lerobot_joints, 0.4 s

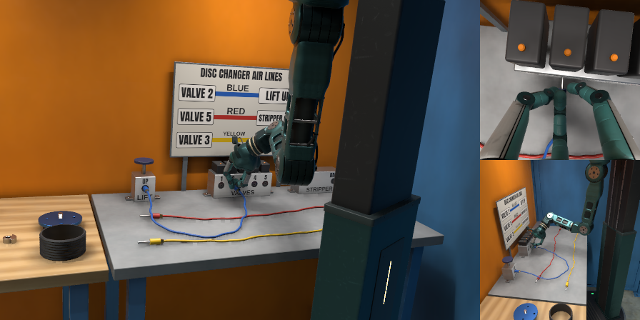R joints 44 2 103 50 -80 91, 442 -194 902, 38 -13 -92, -72 -66 -20, 13, tips 0 -10 153, 20 11 156, 10 -6 134. Torso joints 773. Base. Camera -528 927 1356, 63 -74 -24, -74 -66 8
{"j1.pos": 43.6, "j2.pos": 1.8, "j3.pos": 102.6, "j4.pos": 50.0, "j5.pos": -80.0, "j6.pos": 90.7, "grip.pos": 9, "thumb_x.pos": 0.0, "thumb_y.pos": -10.3, "thumb_z.pos": 153.1, "index_x.pos": 19.6, "index_y.pos": 11.3, "index_z.pos": 155.7, "middle_x.pos": 9.7, "middle_y.pos": -5.6, "middle_z.pos": 134.1, "t1.pos": 773.3, "forward.pos": 0.0, "left.pos": 0.0, "turn_left.pos": 0.0}

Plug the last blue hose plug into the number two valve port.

{"j1.pos": 43.5, "j2.pos": 1.8, "j3.pos": 102.5, "j4.pos": 49.8, "j5.pos": -79.8, "j6.pos": 90.7, "grip.pos": 16, "thumb_x.pos": 0.0, "thumb_y.pos": -27.5, "thumb_z.pos": 151.8, "index_x.pos": 18.9, "index_y.pos": 10.5, "index_z.pos": 153.0, "middle_x.pos": 9.4, "middle_y.pos": -5.9, "middle_z.pos": 134.1, "t1.pos": 773.3, "forward.pos": -0.1, "left.pos": 0.0, "turn_left.pos": 0.0}
